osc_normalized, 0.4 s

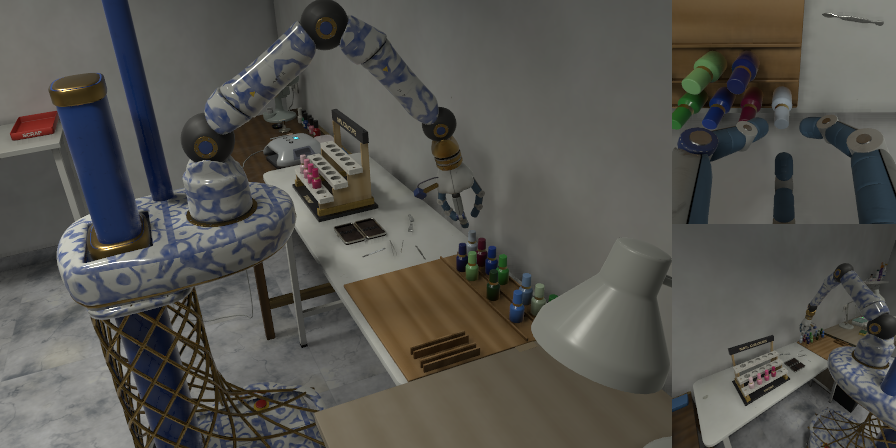R 610 -117 122, 26 0 -97, 48 86 13, 33, tips 0 -25 146, 22 12 146, -21 12 146. Base. Camera -36 -1220 778, 25 85 -46, 94 -32 -9

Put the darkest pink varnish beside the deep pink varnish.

[0.116, -0.250, -0.093, 0.001, -0.005, 0.002, 0.53, 0.000, 0.000, 0.000, 0.000, 0.000, 0.000, 0.000, 0.000, 0.000, 0.000, 0.000, 0.000]
